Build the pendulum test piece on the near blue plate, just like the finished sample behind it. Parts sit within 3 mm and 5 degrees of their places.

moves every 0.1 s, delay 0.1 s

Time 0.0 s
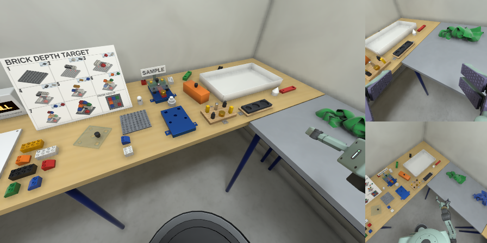C545 R592567298539553575583516446120e576603193

hold
B501498499
B504493497
B507485495
B510478492
B514471490
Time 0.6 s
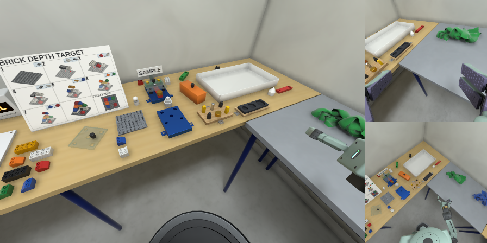C545 R592567298540553575583515446120e575603193

B516466488
B518463487
B519461486
B519460486
B519460486
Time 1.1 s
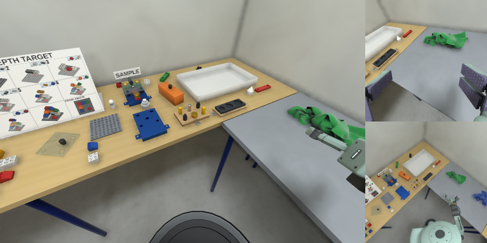C545 R592567298539553575583515446120e573603193

B518463487
B516467488
B513472490
B510477492
B507484494
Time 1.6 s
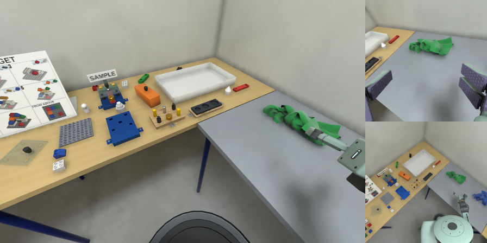C545 R591567298539553575583516446120e574603193

B504492497
hold
hold
hold
hold
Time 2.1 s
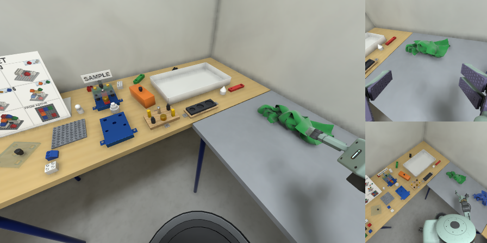C545 R592567298539553575583516446120e576603193

hold
R489502512498497500460
R478505525495494499460
R470507535493492499460
R467507538492491499460e524467528
R464507540492491499460e525465534
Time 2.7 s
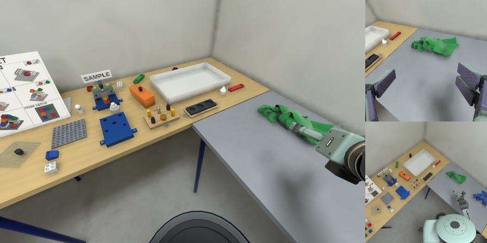C545 R584569307534557575587512451107e582597199

R463507539493490499460e522468537
R464507537494490500460e519474540
R463507536495490500460e515474543
R460508536495489499460e513476545
R460507535495489499500e510477547
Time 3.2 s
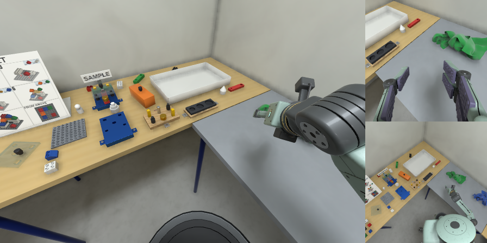C545 R566572326523566572593505465066e593579221

R458508534495488500500e507480549
R458508532496488500500e503483548
R456507530497488499500e500484548
R455508529497489499500e497486550
R455508527497488500500e495489547
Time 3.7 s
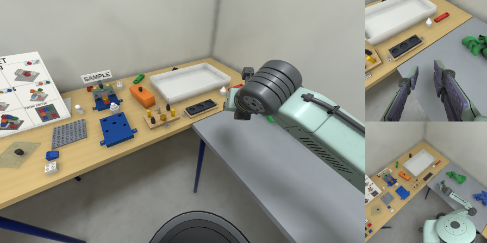C545 R541577346508572568599501487030e596568247

R455508526497488500500e493490545
R452508524498488500500e489490546
R451508523499488500500
R451508522499488500500
R450508521499488500500
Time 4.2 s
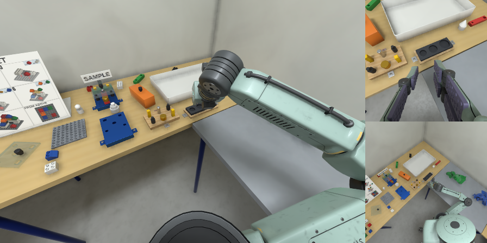C545 R516582360495576565600500508030e591562272

R451508518500488501500e482498538
R450508517501487501500
R450508517501487501500
R449508516501488501500
R450508516502488501500e476502533
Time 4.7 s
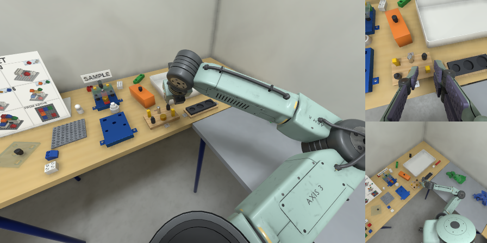C545 R492586369482577562596500528030e580561295

R452507515502488501500
R459506513502490501500
R468506511502493501500
R482503506502496501500
hold
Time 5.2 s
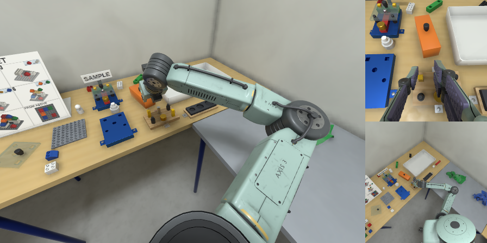C545 R465590378468575558588500548030e568563310

hold
hold
R498512498500499500500
R496525496
R497533497500499500500
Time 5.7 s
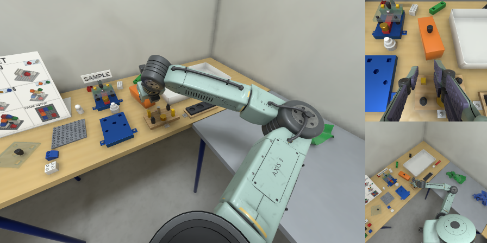C545 R464592378467574558587500549030e567564311

R499534498e504515499
R500529499
R500521500
R501511500
hold
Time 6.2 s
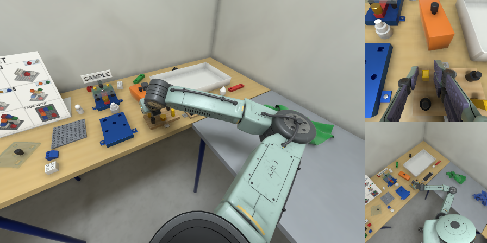C545 R463608377467574558587500550030e568572311

R500500500
hold
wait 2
R500500500500500500476
hold
hold
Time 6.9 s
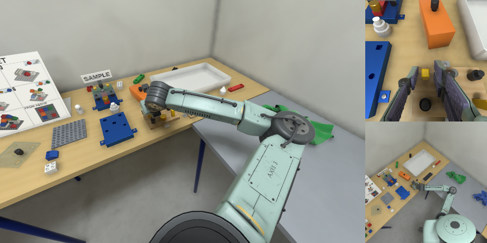C545 R463609377467574558587500550030e568573311

hold
hold
hold
hold
hold
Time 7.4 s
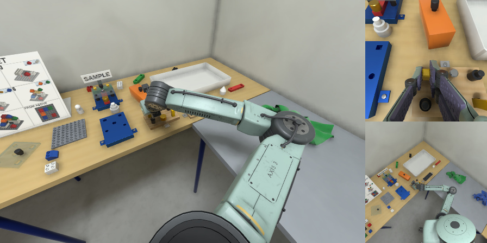C545 R463609377467574558587500550013e568573311

R500494500
R500483500
R496472499
R487464498
R473469496
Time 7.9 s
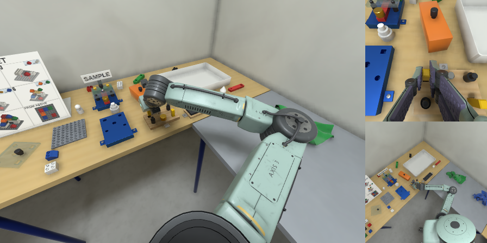C545 R463604377466574558587500550013e567569312

R458484494e468481522
R448495493e459485526
R445500492e455489526
R444500491e452491524
R445500491e452491520
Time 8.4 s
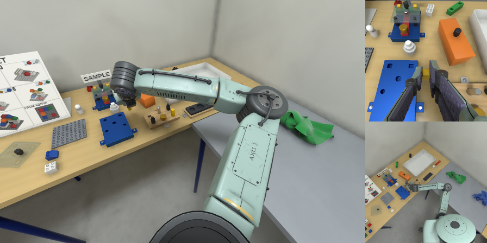C545 R440594373467575558587500550013e549560323

R448504492
R451510493
R464518494
R483524497
R496521499
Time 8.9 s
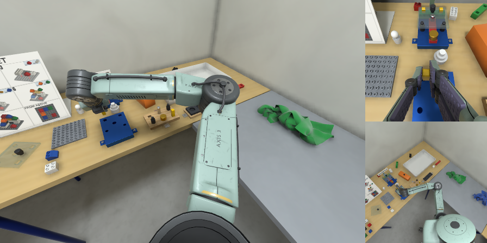C545 R414598369467575558587499550013e524559332

R500511500
hold
hold
hold
R500501500
R500503500
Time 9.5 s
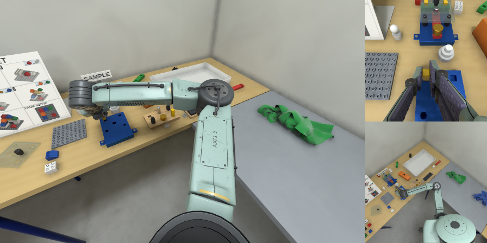C545 R413603369467574558587500550013e524562333

R500505500
R500505500
R500505500
R500505500
R500506500
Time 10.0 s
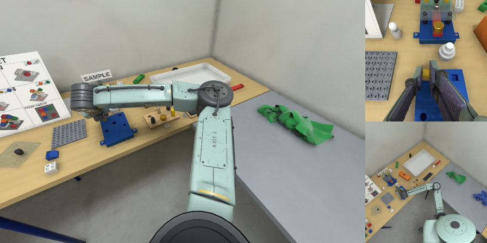C545 R412606369466574558587500550013e523563333

R500506500
R500505500
R500505500
hold
hold
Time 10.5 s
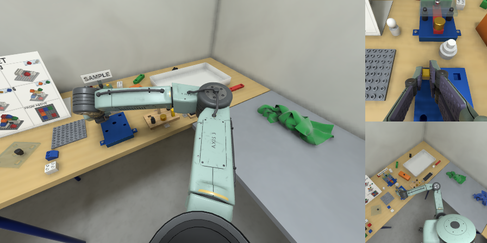C545 R412609369467574558587500550013e523564333

hold
R500501500500500500517
hold
hold
hold
hold
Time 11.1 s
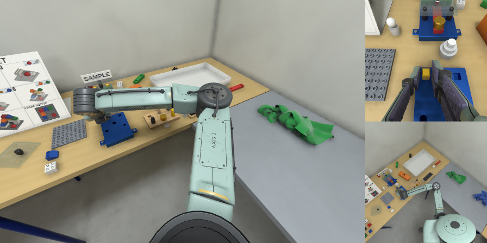C545 R412609369466574558587500550025e524565333

hold
R501491500
R501476500e501485497
R510468502
R526471503
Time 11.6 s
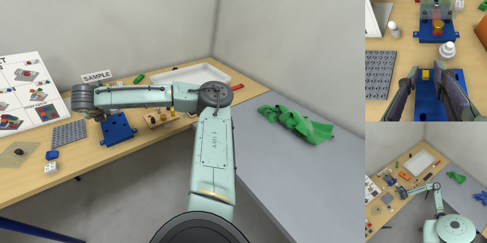C545 R413606369466574558587500550030e524562333

R540481505
R548490506
R551497506e546503482
R551499506499500499500e547503479
R551498506e544505477
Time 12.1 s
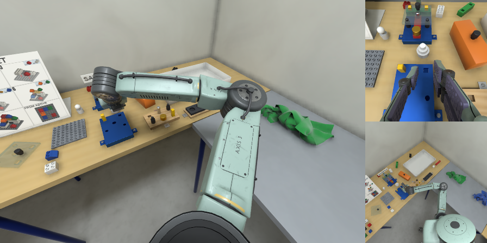C545 R434595372466574558587500550030e544559326

R552498507e542508475
R550499507e540508473
R551499506
R552498506
R551498506499500500500
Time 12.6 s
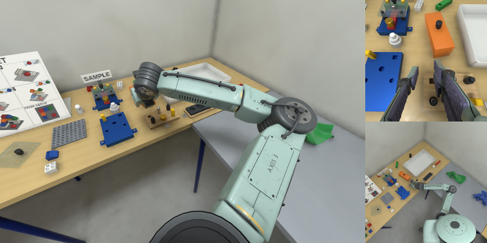C545 R462594375467575558587500550030e567564312

R551500506
R552501507e527510467
R543511505e520512473
R526528503
R510536502
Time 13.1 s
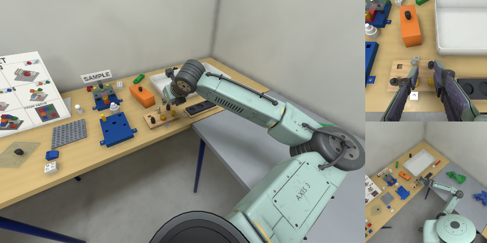C545 R488595378467575557586500550030e582571295

R503532501
R501520499
R500508499
hold
hold
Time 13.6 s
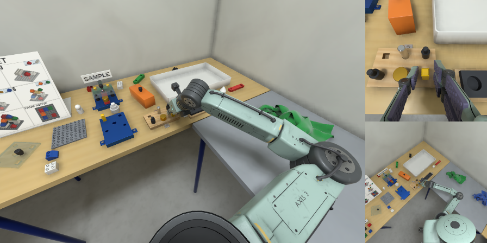C545 R491609378467575557586500550030e584579292

hold
R500500500500500500477
hold
hold
hold
hold
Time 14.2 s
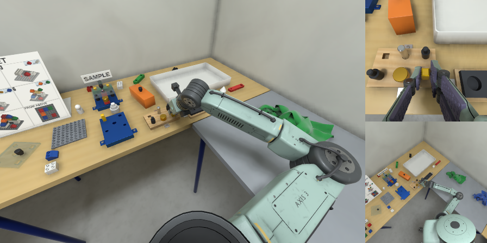C545 R491609378467575557586500550014e584579292

hold
hold
hold
R500498500
R500489500
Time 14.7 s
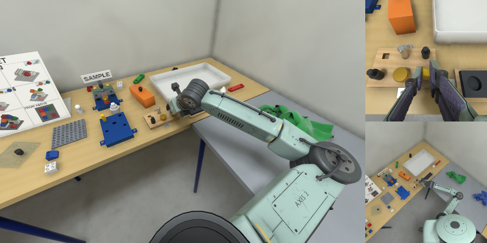C545 R491609378467575557587500550013e584579292

R498477500
R490467500
R480464500e486471517
R464476500
R450491499
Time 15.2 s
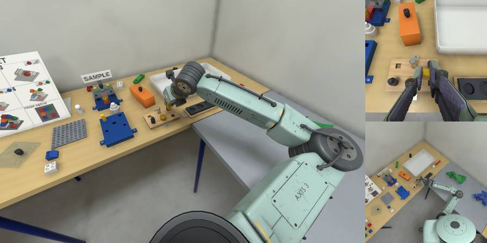C545 R485594378467575557587500550013e581571296

R444500500
R444500500e463486535
R444499499e460485533
R445500499
R444500499
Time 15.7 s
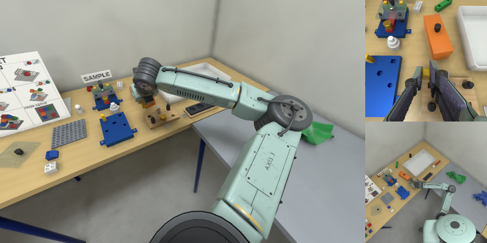C545 R455594378467575557587500550013e563563315

R445502499
R448507499
R456515499e462500517
R473523499
R490525500
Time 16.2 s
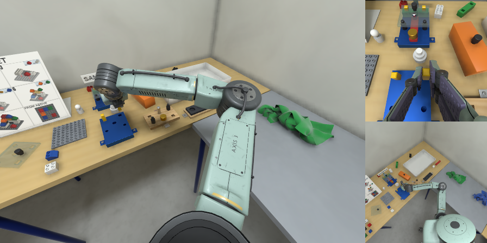C545 R428598378467575557587500550013e539560328

R500517500
hold
hold
R500500500
hold
R500502500
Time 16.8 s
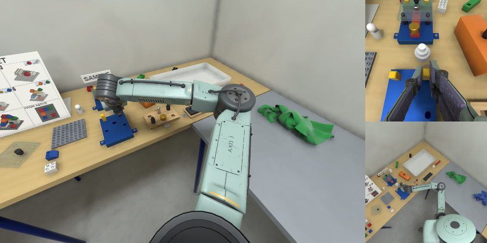C545 R427604378467575557586500550013e537564330

R500503500
R500504500
R500504500
R500505500
R500505500
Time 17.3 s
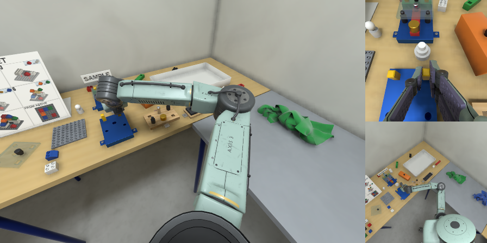C545 R427606378467575557587500550013e537564330

R500505500
R500504500
R500505500
R500505500
hold
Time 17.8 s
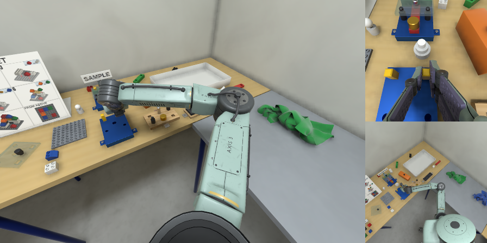C545 R427608378467575557586500550013e537566330

hold
R500501500500500500521
hold
hold
hold
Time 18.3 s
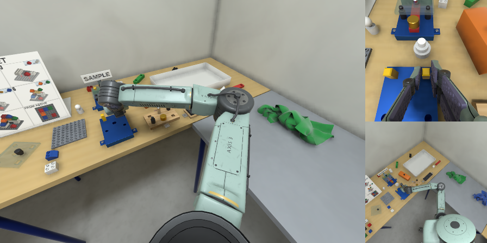C545 R427609377467575557586500550019e537566330

hold
hold
R500497500
R501484500
R504471501
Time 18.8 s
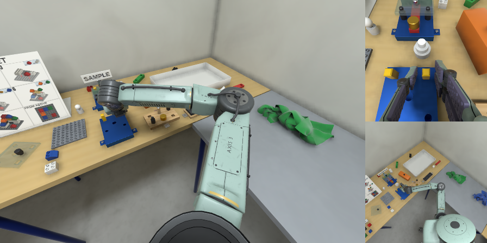C545 R427608377467575557586500550034e537566330

R519469504500503500500
R535476508499505500500e524485487
R545486510500506500500
R549493510500507500500
R552498511500507499500
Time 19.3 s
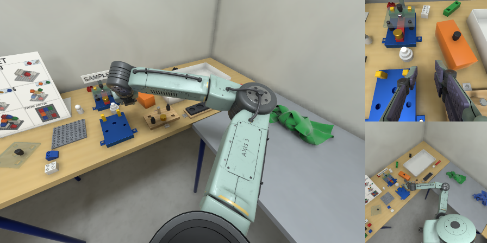C545 R443596381471575560590500544034e546560325

R551498511500506499500
R553498511499507500500
R553498511499507500500e530500476
R551499511500507500500
R548503510500507499500
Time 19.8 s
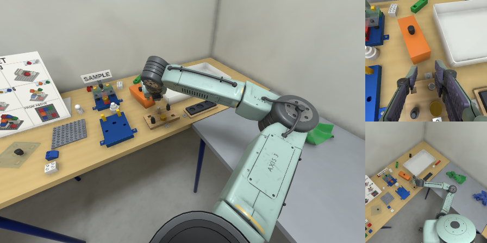C545 R468594386478576562594500533034e564561313

R535518507500505500500
R519533504500503500500
R508536502
R502527500
R500515499
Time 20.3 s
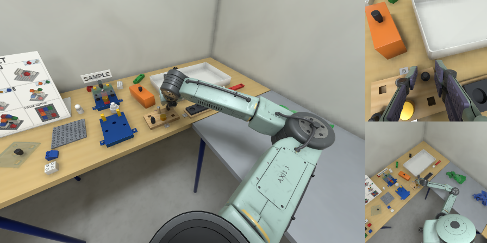C545 R484607389483575563597500526034e573569306

hold
R499500500
hold
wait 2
R500500500500500500475
hold
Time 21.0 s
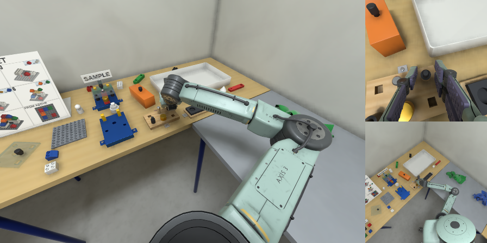C545 R484609389483575563597500526034e573571306

hold
hold
hold
hold
hold
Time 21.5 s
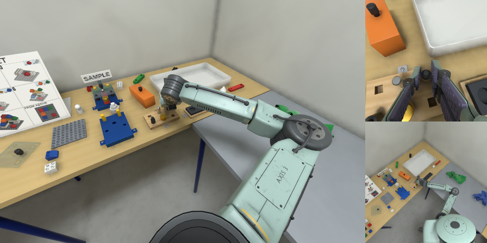C545 R484609389483575563597500526019e573571306

hold
R500494500
R500483500
R497472498500498500500e498482499
R490465494500495500500
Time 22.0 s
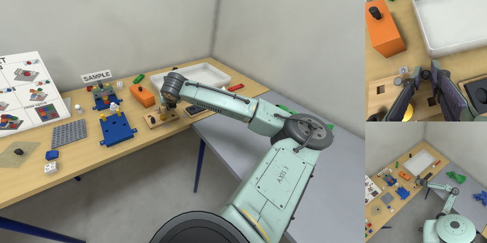C545 R484606389483575563597500526018e573569306

R478469488500492500500
R463483479500490500500
R455496474500490500500
R453500473500490500500
R452500473500490500500e479493517
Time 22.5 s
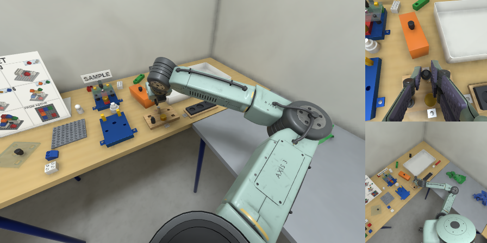C545 R472594382475575561593500538018e568562310

R453500473500490500500
R452500472499490500500
R453500472499490500500
R452500472500490501500
R453500473500490501500e470495516
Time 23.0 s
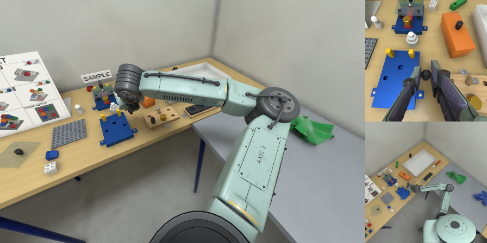C545 R444594366464576554583500556018e555559320

R456505474500490500500
R461512477500491500500
R471519483500492501500
R485525491500494501500
R496521497
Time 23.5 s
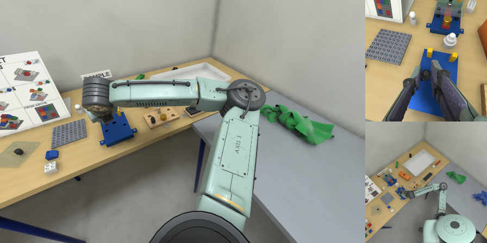C545 R422598353455576548573500569018e540559328

R501510500500499500500
R501502500
hold
hold
R500501501
R500502501
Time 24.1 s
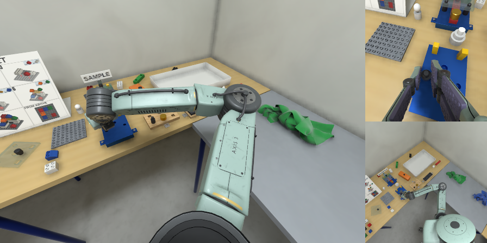C545 R421604353454576546571500571018e540563328

R499503501
R500504501
R500505500
R500505500
R500505500
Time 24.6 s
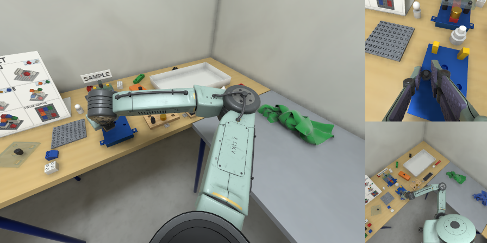C545 R421606353454576546571500571018e540564329

R500504500
R500504500
R500504500
R500504500
hold
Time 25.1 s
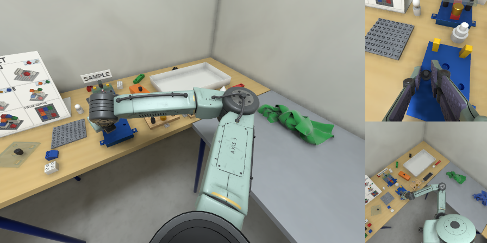C545 R421608353454576546571500571018e540565329

hold
R500501500499500500515
hold
hold
hold
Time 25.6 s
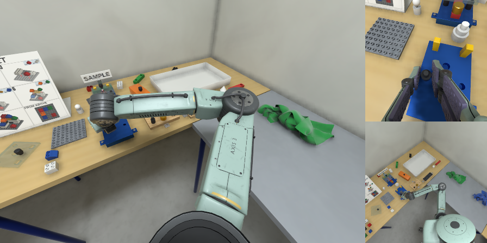C545 R421609353454576546571500571025e540566329

hold
hold
R501492500
R502476501e502485497
R511467504500503500500e508479493
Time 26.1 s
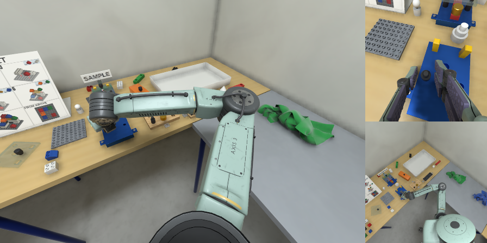C545 R421606353454576546571500571033e540565329

R528471508500509500500
R542481511500514500500
R550489514499517500500
R551495514499516499500
R554498515500516499500
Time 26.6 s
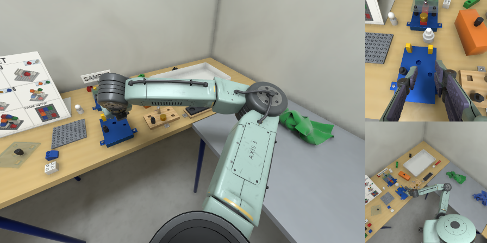C545 R440595358464576554584501554033e550558322

R554498515500517499500e530494477
R554499515499517499500
R544509513499514499500
R530527509500510500500
R515536504500505500500
